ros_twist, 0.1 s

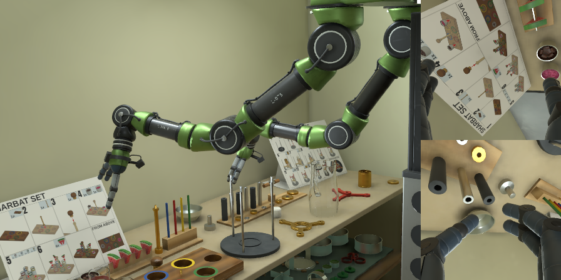R 708 -77 174, 19 44 -88, -56 78 27, 29, tips 0 -23 146, 12 22 146, -12 22 146. L 728 506 276, 47 14 -87, -80 49 -35, 126, tips 0 75 145, 12 -74 147, -12 -74 147. Base. Camera -623 1448 744, 67 -71 -20, -73 -68 -5

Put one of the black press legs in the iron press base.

right_twist: {linear: {x: 0.030, y: 0.066, z: -0.038}, angular: {x: -0.43, y: -0.42, z: 0.85}}
right_gripper: {position: 0.029}
right_thumb: {thumb_x: 0.000, thumb_y: 0.000, thumb_z: 0.000}
right_index: {index_x: 0.000, index_y: 0.000, index_z: 0.000}
right_middle: {middle_x: 0.000, middle_y: 0.000, middle_z: 0.000}
left_twist: {linear: {x: 0.000, y: 0.000, z: 0.000}, angular: {x: 0.00, y: 0.00, z: 0.00}}
left_gripper: {position: 0.126}
left_thumb: {thumb_x: 0.000, thumb_y: 0.000, thumb_z: 0.000}
left_index: {index_x: 0.000, index_y: 0.000, index_z: 0.000}
left_middle: {middle_x: 0.000, middle_y: 0.000, middle_z: 0.000}
cmd_vel: {linear: {x: 0.000, y: 0.000}, angular: {z: 0.00}}
